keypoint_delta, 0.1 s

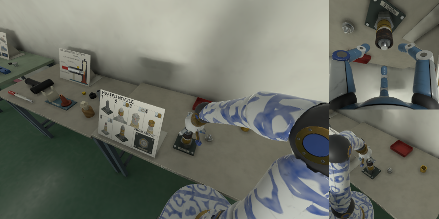R 132 573 428, -5 91 42, -90 -22 38, 74, tips 0 -45 146, 39 22 147, -39 23 147. Base. Camera 752, 0 71 70, 100 0 0

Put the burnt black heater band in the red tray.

R500512500504501498496499502t500501500i500500500m500500500 B500500500
